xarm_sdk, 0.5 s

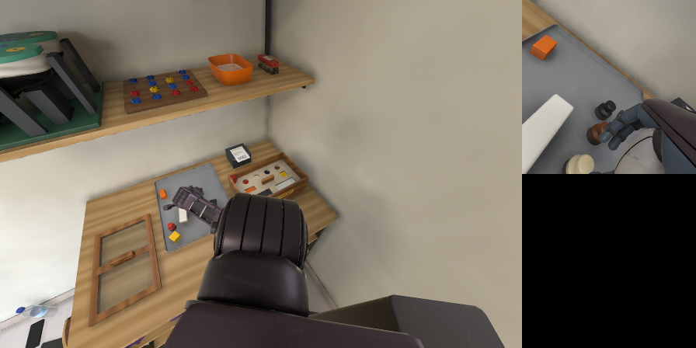R 407 -467 73, -1 0 -100, 36 -93 0, 32, tips 13 17 105, 20 62 105, 5 62 106, -8 34 56, -18 33 50. Base. Head -83 49. Camera 60 -81 754, 8 -65 -75, -99 -12 0
arm.set_servo_cartesian([406.7, -466.9, 72.6, 180.0, 0.4, 20.9])
arm.set_gripper_position(338)
arm.move_thumb(12.7, 17.1, 104.7)
arm.move_index(19.7, 61.5, 105.5)
arm.move_middle(5.3, 62.0, 105.8)
arm.move_ring(-8.5, 34.0, 55.6)
arm.move_little(-18.2, 33.0, 49.5)
base.move(0.0, 0.0, 0.0)
head.move(-83.0, 48.7)

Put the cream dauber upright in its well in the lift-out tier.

arm.set_servo_cartesian([407.2, -465.7, 52.2, 179.9, -0.1, 27.3])
arm.set_gripper_position(342)
arm.move_thumb(12.7, 17.2, 104.7)
arm.move_index(19.7, 61.6, 105.5)
arm.move_ring(-8.5, 34.1, 55.6)
arm.move_little(-17.9, 33.0, 49.1)
base.move(0.2, 0.1, 0.0)
